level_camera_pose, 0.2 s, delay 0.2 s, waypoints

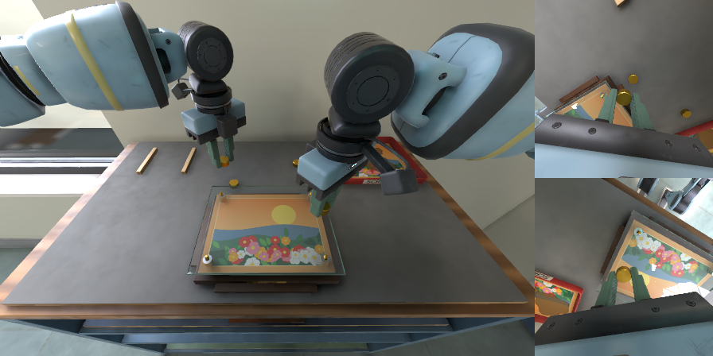R 99 270 213, 1 100 1, -78 1 -63, 25. L -101 272 346, -2 100 0, 70 2 72, 25. Base. Head 0 44. Camera 395, 0 69 72, 100 0 0
R525568303501600501422501437025 L475568336498600500570502572025 B500500500 E500500

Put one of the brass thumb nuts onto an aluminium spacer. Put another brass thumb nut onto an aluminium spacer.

R524568294501600500452501412015 L473568328498600500533501594015 E499500
